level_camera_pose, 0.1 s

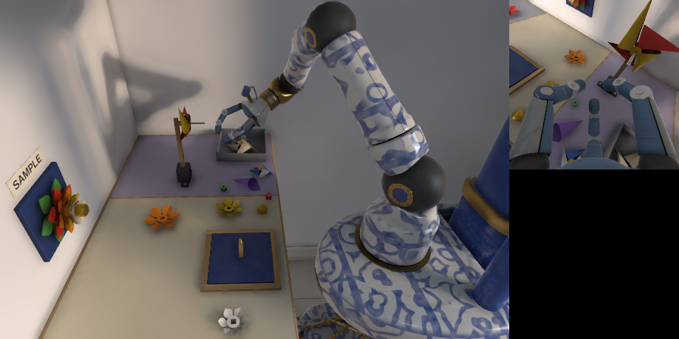R -83 492 829, -77 48 -42, -33 26 91, 31, tips 0 -23 147, 20 12 146, -20 12 147. Base. Camera 660, 0 59 80, 100 0 0
R479623457423548458467526591031t500500500i500500500m500500500 B500500500

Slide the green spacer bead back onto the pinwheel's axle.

R480625456432559456459520589031
